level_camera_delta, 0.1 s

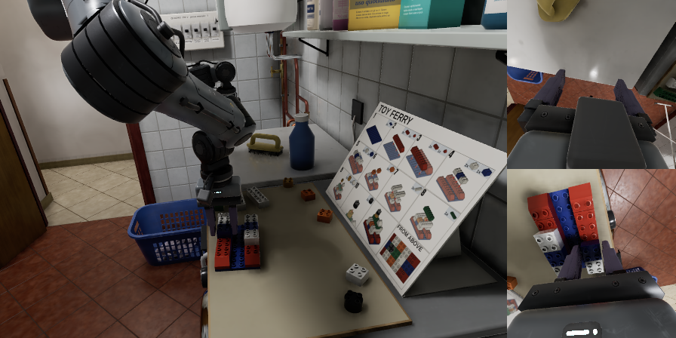R -98 420 624, 0 100 1, -100 0 -1, 39. L -110 337 1136, 0 100 0, 17 0 -98, 94. Base. Camera 474, -3 40 91, 100 7 0

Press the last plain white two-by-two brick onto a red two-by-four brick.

R501481499500500500500 L500500500 B500500500
